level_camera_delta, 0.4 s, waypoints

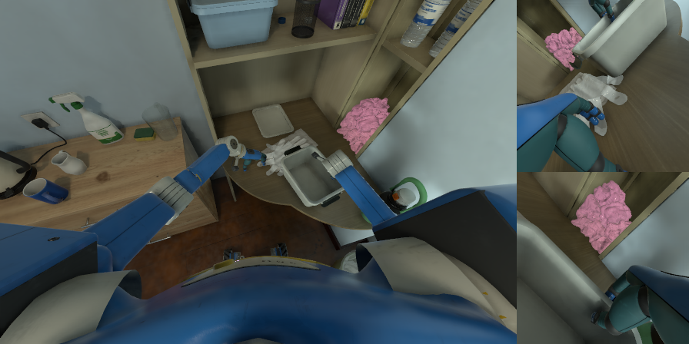R 337 663 370, 0 100 -1, 86 1 51, 0, tips 14 39 124, 17 52 124, 4 51 123. L -21 735 469, 1 100 0, -93 1 -38, 86, tips 15 3 124, 21 -98 125, 5 -98 125. Base. Camera 749, 0 86 51, 100 0 0

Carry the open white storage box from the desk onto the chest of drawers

R508498502500500499500t505528486i502483492m501494496 L501503499499500501501t500500500i500501500m500498501
